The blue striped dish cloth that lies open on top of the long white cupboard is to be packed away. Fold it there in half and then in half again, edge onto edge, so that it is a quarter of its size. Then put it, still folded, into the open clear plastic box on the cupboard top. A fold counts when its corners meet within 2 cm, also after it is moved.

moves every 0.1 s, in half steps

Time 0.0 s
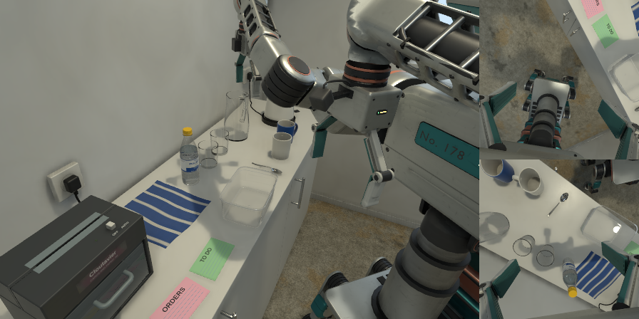C532 R509582491500600500533500406144e529552417 L548578359500600500467500594144e585531286

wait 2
R500498503
R499496506503502500500
R497492510506502501500
R497488515508504501500
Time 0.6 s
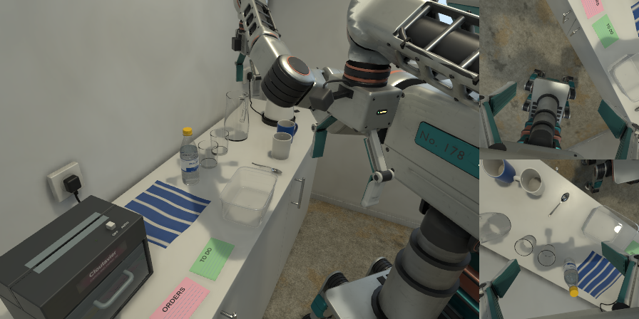C532 R509581492500600501532501405144e529552418 L548578359500600500467500594144e585531286

R496484518510504500500
R495480524513506500500
R495476526514506499500
R495472529517508499500
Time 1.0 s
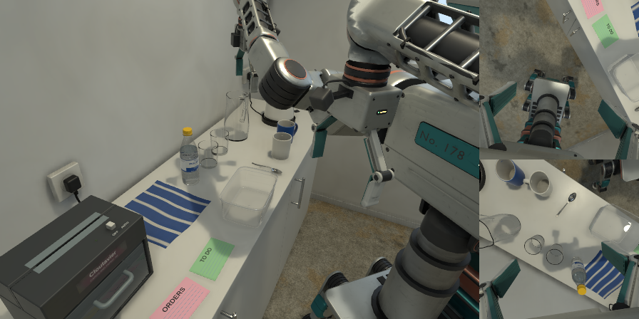C532 R508577496500600509529508405144e528554419 L548578359500600500467500594144e585531286

R493468530520508500500
R493462533523508500500
R493458533526508500500
R491454535527510499500e484534522
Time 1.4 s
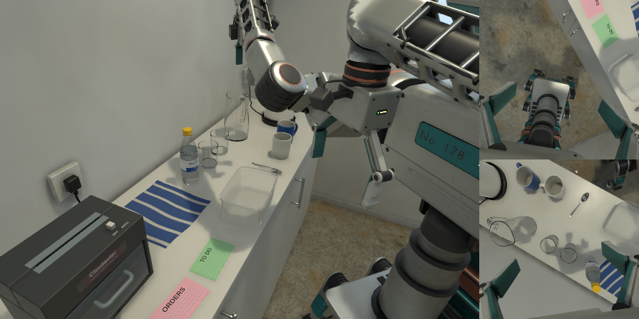C532 R507571501501598522524521405144e526557422 L548578359500600500467500594144e585531286

R490452533530510497500
R490448533533510497500
R488444530535510496500
R487440525538510496500
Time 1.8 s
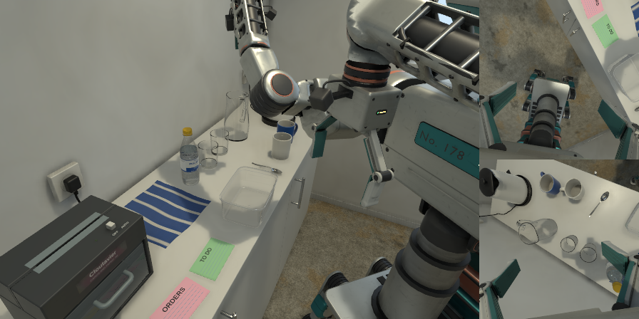C532 R505562507505591541519539410144e523563427 L548578359500600500467500594144e585531286

R485438519541510494500
R481438515544510494500e486550534
R478438507547510492500e485554539
R473438501548510491500
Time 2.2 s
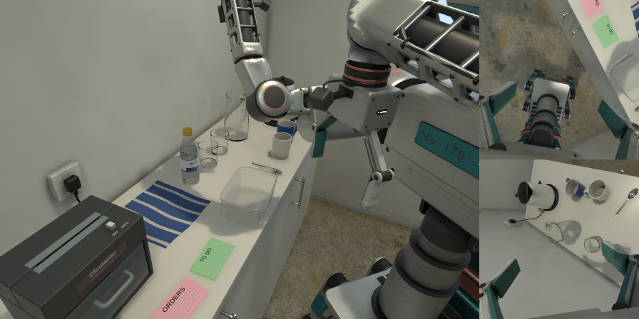C532 R502550510511577562515561422144e520571433 L548578359500600500467500594144e585530286

R468442492550508489500
R463446485551508488500
R459452476553508484500e493556543
R452460471555508483500
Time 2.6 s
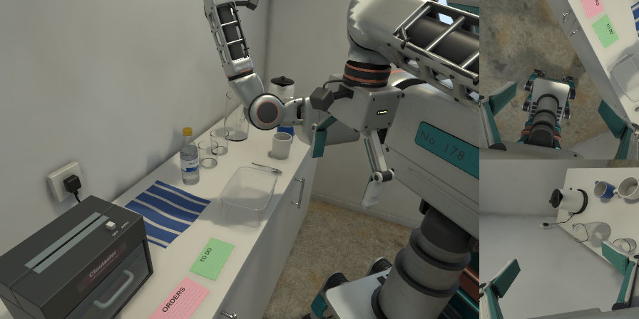C532 R497541508519557580516579441144e519580439 L548578359500600500467500594144e585531286

R446470463557508482500
R444480457558508480500
R449488453563508480500e503562556
R456494453568512483500e506562566
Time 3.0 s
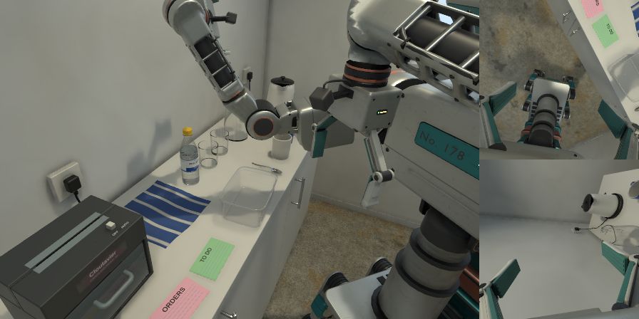C532 R487536501528523593524592470144e519590447 L548578359500600500467500594144e585531286

R467494454574518491500e509556574
R485490454585526503500e511548580
R504480449599530514500e517540591
R523476442617530524500e520532605
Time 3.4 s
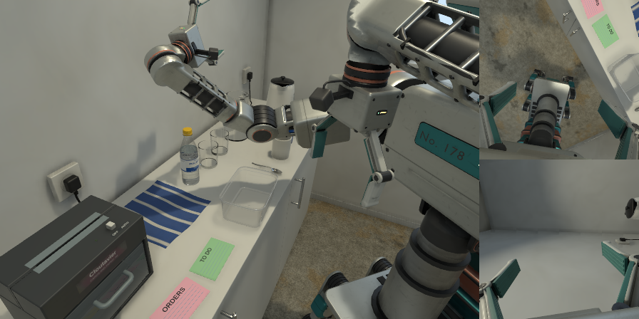C532 R482534492541476588527595513144e520600461 L548578359500600500467500594144e585531286

R538476431630526531500e527520618
R546490419638520532500e534510626
R549510412640514528500
R550532414640512521500
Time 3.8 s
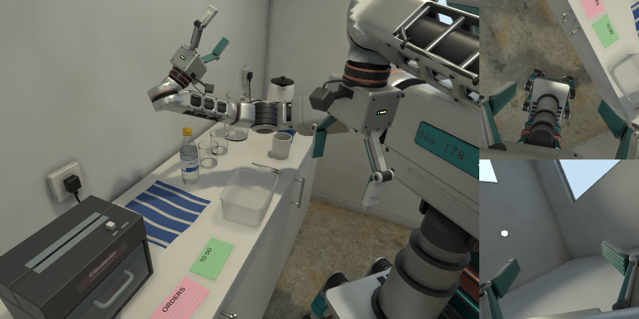C532 R489532478561428534518554582144e526602482 L548578359500600500467500594144e585531286

R552554420635514515500
R555570425625522515500
R553586424610530519500
R549594422593538529500e545470579
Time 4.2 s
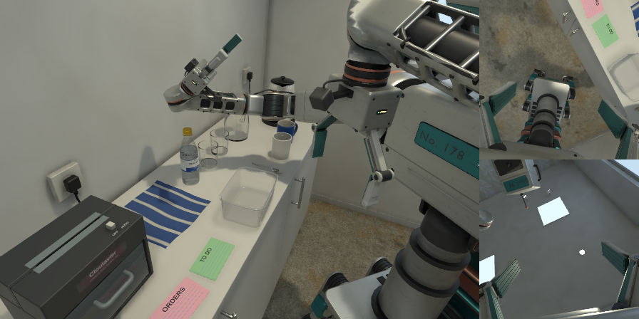C532 R498543464567433469527483595144e535600503 L548578359500600500467500594144e585531286

R539602420573544542500e536466560
R525608418553548563500e523464540
R508610415534546580500e506468518
R492608418520538591500e493472500
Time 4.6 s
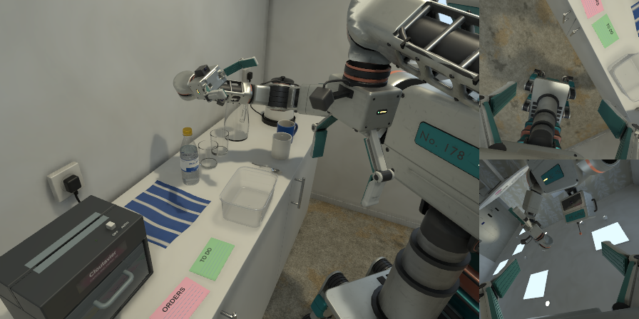C532 R503560451568467434555463575144e540595511 L548578359500600500467500594144e585531286

R478600426509526597500e483472488
R470588435502514597500e479474479
R462580441499506597500e476474475
R455572449498498595500
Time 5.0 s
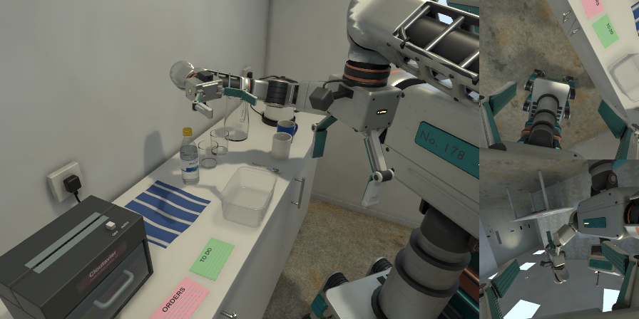C532 R499577438563509423577500564144e537591508 L548578359500600500467500594144e585530286

R451564457499492594500
R448556465500486591500
R445550471501480590500
R442546477503476586500
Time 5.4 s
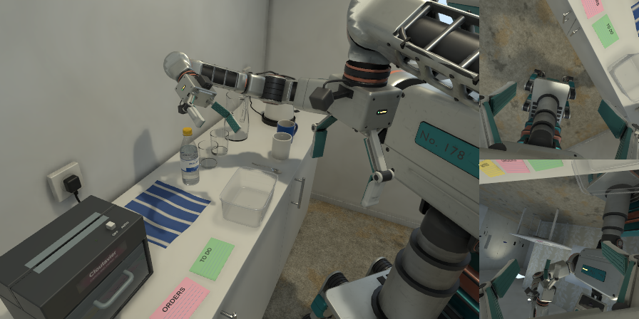C532 R491589430553542426561542567144e532585503 L548578359500600500467500594144e585530286

R439538484505472585500e482472473
R437532490507470581500e482474473
R436524496510466578500e486476475
R436518502513464573500e486470475
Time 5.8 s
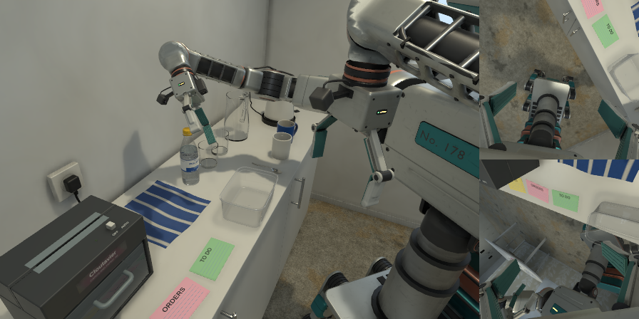C532 R480596428537567436520562576144e529580498 L548578359500600500467500594144e585530286

R436512506515464569500e486468478
R436506509519462564500e490470477
R437502513521462560500e491472479
R441498515521462554500e491472479
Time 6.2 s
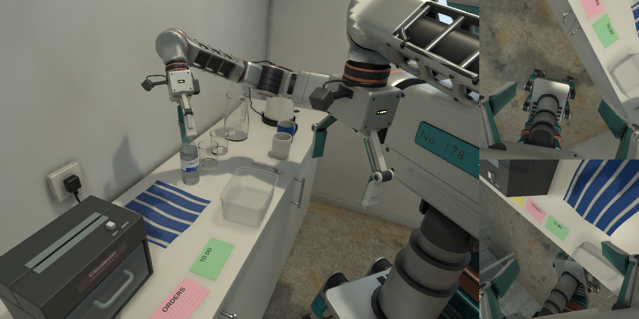C532 R467598429516586452471551581144e527575493 L548578359500600500467500594144e585530286

R443496518523462550500e494474482
R447494520524464545500e495476484
R451494522526466540500e492480483
R457494523527468535500e493480485
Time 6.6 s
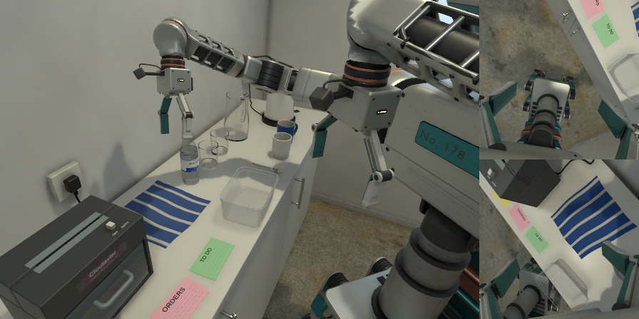C532 R457597432499594466441527576144e526570490 L548578359500600500467500594144e585530286

R460494523527470532500e497482490
R463492524526470528500e495482486
R467490523525472523500e497484487
R471492522526476520500e496486488
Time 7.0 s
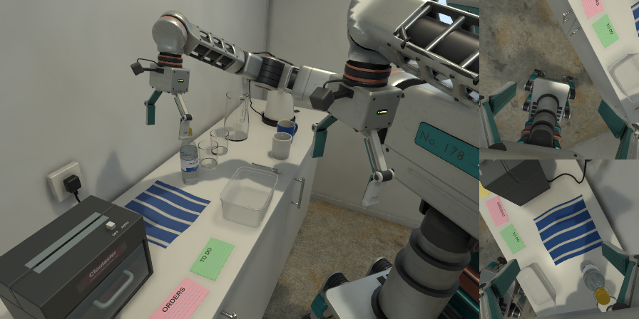C532 R451596437487597481425503566144e525567488 L548578359500600500467500594144e585531286

R473492521523480517500e498488491
R479494519521482514500e501494494
R481492517519484511500
R483494513516486511500
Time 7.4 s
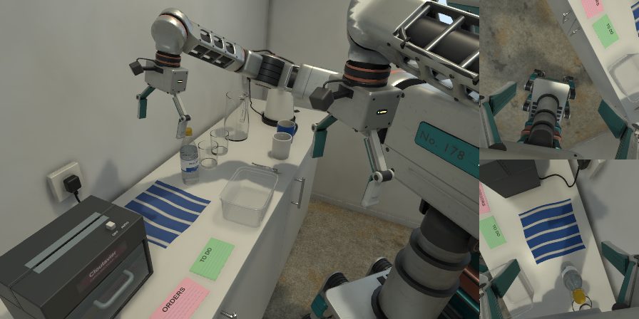C532 R446594440480598492418487555144e525565486 L548578359500600500467500594144e585530286

R486494511513488507500
R490496510510490507500
R492496506508494504500
hold
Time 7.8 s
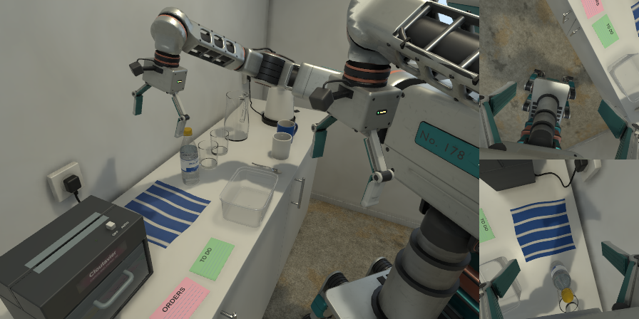C532 R444593442476597498415480549144e525564486 L548578359500600500467500594144e585530286

R498498501
hold
hold
R501504502500500500490
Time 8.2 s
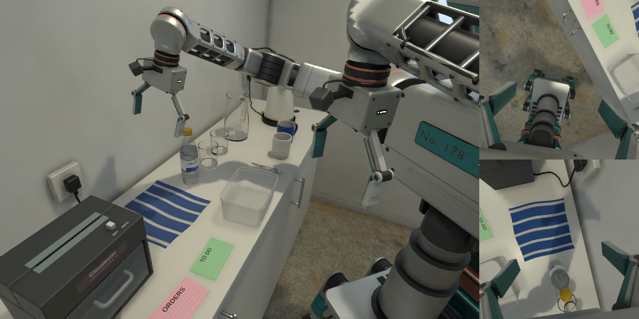C532 R444593442476597498415479548144e525563485 L548578359500600500467500594144e585530286

R502520503502500496500
R505544506504500492471
R507574512509500485500e499508498
R511598517511502481471e494514495
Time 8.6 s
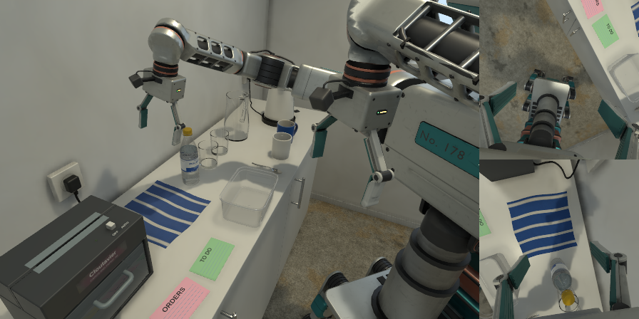C532 R445602444481598502414483548110e524565485 L548578359500600500467500594144e585531286

R513614520514502479500
R514620522515502476470
R514622522515502476500
R514622522515502476466
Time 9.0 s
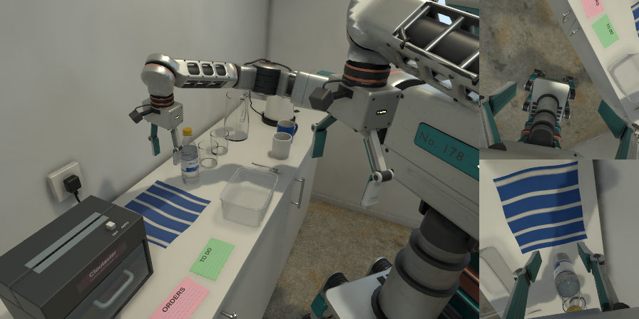C532 R447624448496599511413491548066e523570483 L548578359500600500467500594144e585531286

R515624519516502475500
R513624517515502473487
R511618514511500481500
R507610512505500491500
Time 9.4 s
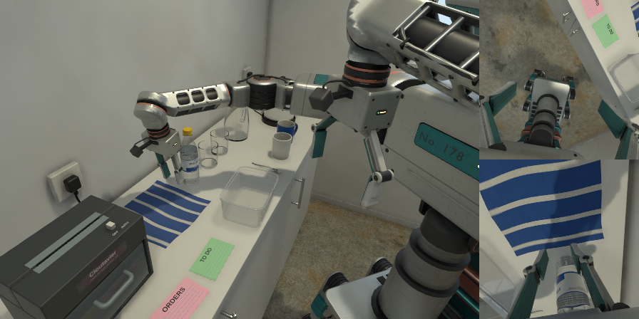C532 R449646451510598519412500548044e520579474 L548578359500600500467500594144e585531286

R503588508
R501562502
R499534498
hold
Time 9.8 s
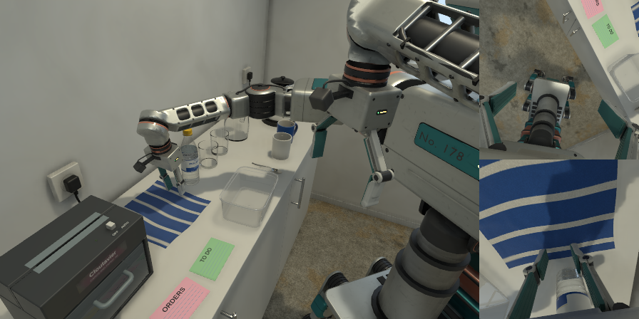C532 R450656451511598519412500548044e520585473 L548578359500600500467500594144e585531286

hold
hold
hold
hold
R500504500
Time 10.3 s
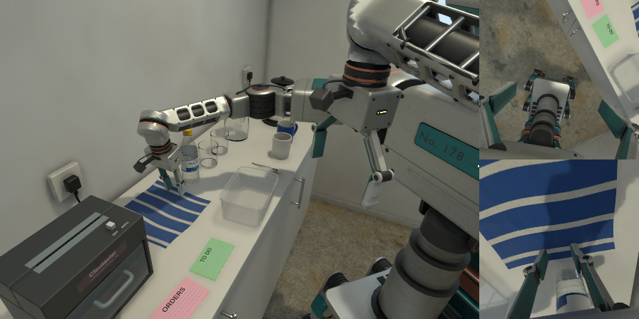C532 R450656451510598519412500548044e520586473 L548578359500600500467500594144e585531286

R500510500
R500514500
R500514500
R500514500
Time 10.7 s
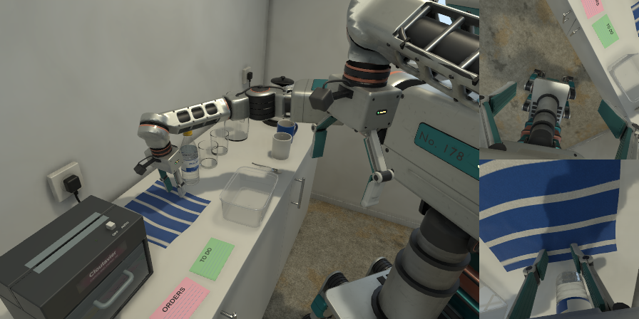C532 R450658451510598519412500548044e520587472 L548578359500600500467500594144e585531286

R500514500
R500514500
R500514500
R500500500
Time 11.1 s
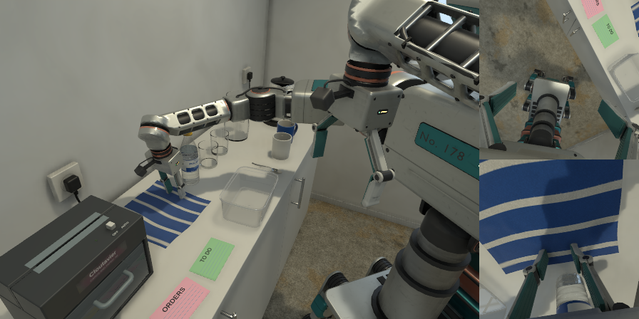C532 R450660451510598519412500548044e520588472 L548578359500600500467500594144e585531286

hold
hold
hold
hold
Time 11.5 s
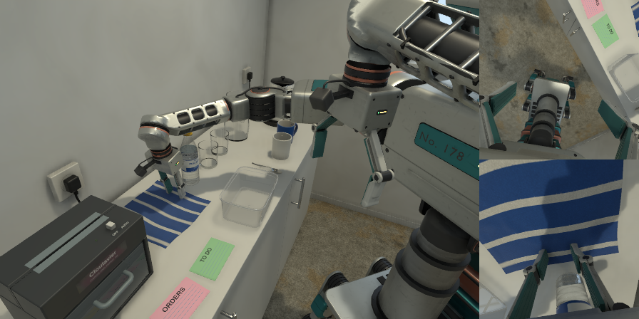C532 R450660451510598519412500548044e520587472 L548578359500600500467500594144e585531286

hold
R500504500
R501508502500500500490
R502508503500500500490
R504508505502500499490
R505508506
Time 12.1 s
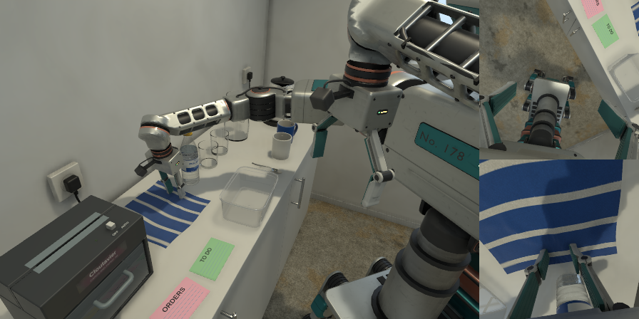C532 R450660451510598519412500548035e520588473 L548578359500600500467500594144e585531286

R503508508502500499490
R503508510500500500490
R503508510500500500490
R506508511
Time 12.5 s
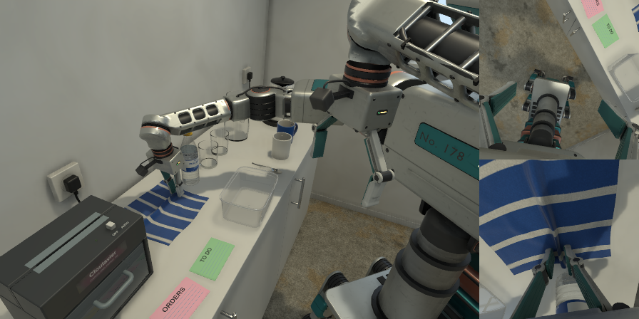C532 R450660452510598519412500548015e520588474 L548578359500600500467500594144e585531286

R505508509502500499492
R505508509
R503506508500500500495
R505508509
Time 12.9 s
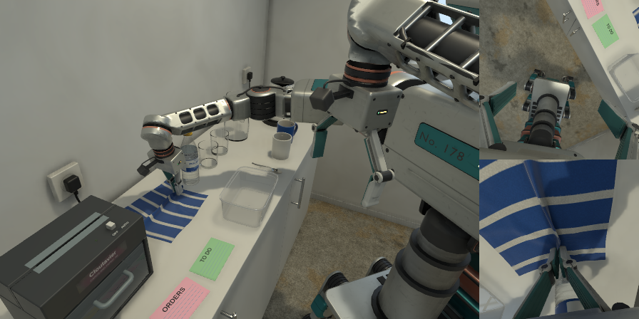C532 R451660453510598519412500548002e521588476 L548578359500600500467500594144e585531286

R505508509
hold
hold
hold
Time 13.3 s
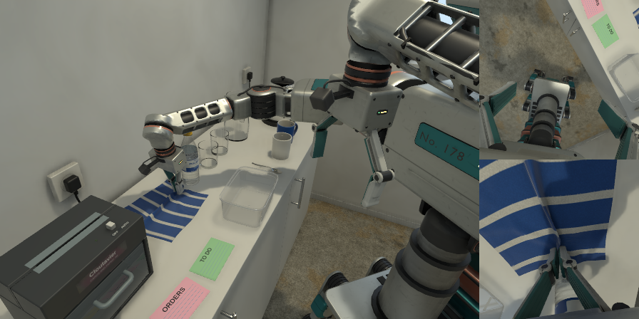C532 R451660454510598519412500548002e521588477 L548578359500600500467500594144e585531286

R494488499504496502500
R488468497508492504500
R477442490510488507500
R473424485512486509500
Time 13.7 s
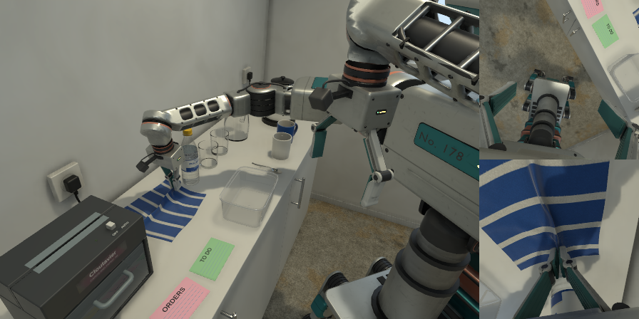C532 R449654453506597524410495543002e520585476 L548578359500600500467500594144e585531286

R472418484512486509500
R472418484513484510500
R475422484513484510500
R482426486513486513500
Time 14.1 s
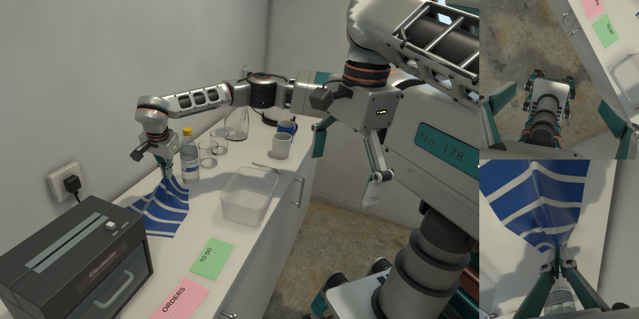C532 R444640450497595531407486534002e519576472 L548578359500600500467500594144e585531286

R503454490510500510500
R529488495506520508500
R552522498503534508500e510500535
R565538496500540510500e511512547
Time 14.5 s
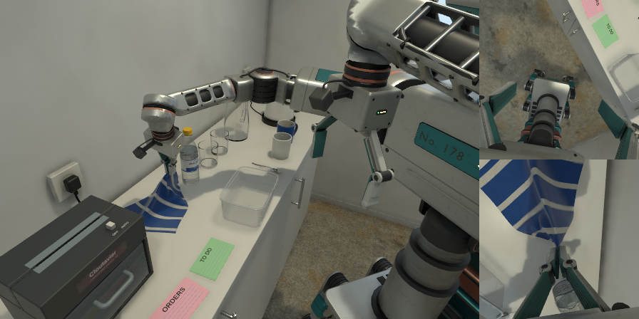C532 R449638449495593535412479544002e520573475 L548578359500600500467500594144e585531286

R570544489497540512500
R571544484495538516500
R566544477493538518500e517520548
R565544473491538515500
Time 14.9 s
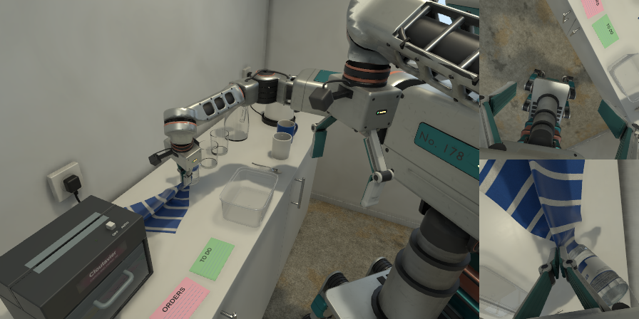C532 R462646446493594534428472563002e523577485 L548578359500600500467500594144e585531286

R562542465487538510500
R559544462482538506500
R550542464480536500500
R543538467478534491500
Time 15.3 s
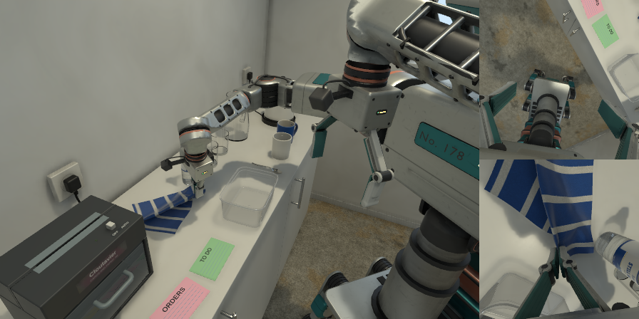C532 R472653440497597525445477580002e525583489 L548578359500600500467500594144e585531286

R532530473478528484500
R523526477478524481500
R515520483481516485500
R510514487486512488500
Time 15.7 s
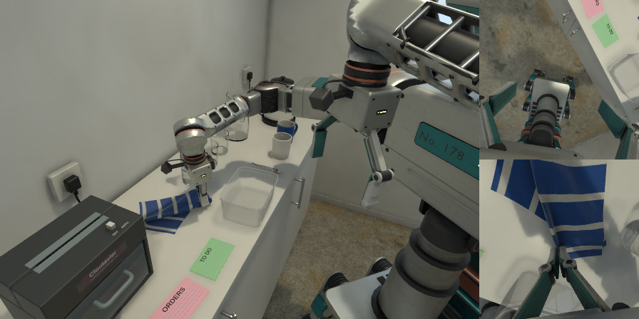C532 R476658436510599513455493589002e526588490 L548578359500600500467500594144e585531286

hold
hold
R502500499497500500500
hold
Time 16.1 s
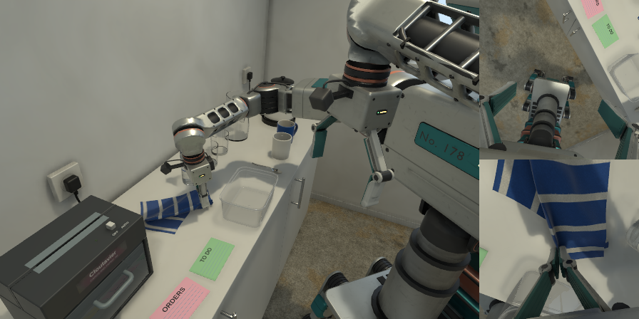C532 R476658435512599510457496590002e526589490 L548578359500600500467500594144e585531286

hold
R498494497500500500518
R494488492502500499524
R483474485
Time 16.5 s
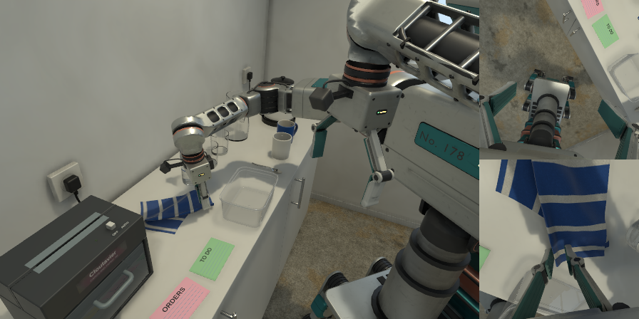C532 R476657434512599510457496590026e526589490 L548578359500600500467500594144e585531286

R474462482500500500505
R465440491496500508500
R459426499491500515503
R437426490489500521500
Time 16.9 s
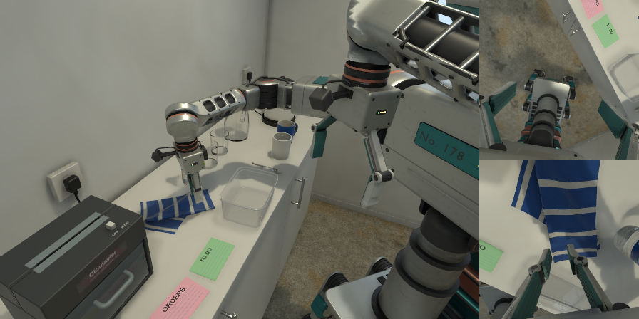C532 R469646433507600507457497590030e524584488 L548578359500600500467500594144e585531286

R414440467485500524504
R396462444485500524500
R389482431487500523500
R392490429489500521500
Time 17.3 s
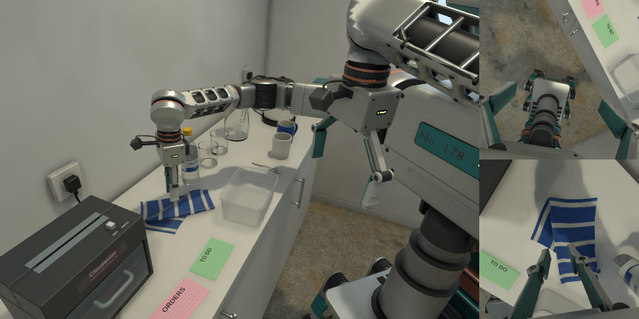C532 R451639423494600498457499590034e521582480 L548578359500600500467500594144e585531286

R402494432490500520503
R422496444491500517500
R444498460494500512500
R469500479496500508500
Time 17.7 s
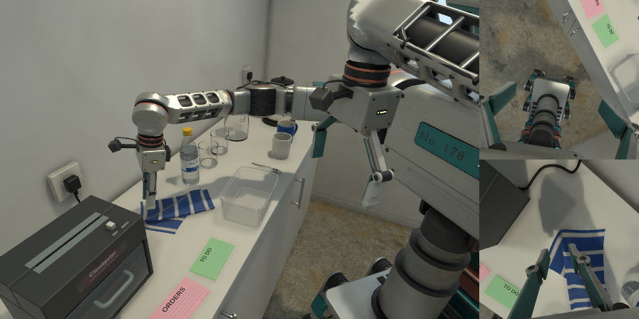C532 R438638414486599493457500590037e518582465 L548578359500600500467500594144e585531286

hold
hold
hold
hold
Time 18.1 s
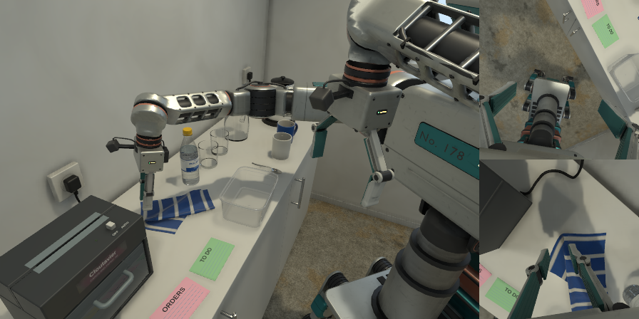C532 R437638413484598493457500590037e518582464 L548578359500600500467500594144e585531286

R498518501
R497540502500502503500
R496566505498504504500
R495580506498506504500
